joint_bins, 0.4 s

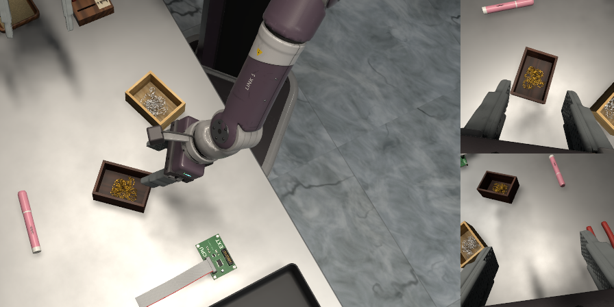R joints 47 6 60 106 93 42 10, 360 -293 1059, 59 35 -73, 53 -85 2, 94. L joints -11 30 60 55 -118 -34 -118, 509 -14 1011, 15 -54 -83, -97 -24 -2, 59. Torso joints 870. Camera 957 152 2271, -38 -4 -93, -34 94 10

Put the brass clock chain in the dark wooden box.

128 128 128 128 128 128 128 255 131 122 130 132 127 127 126 161 128
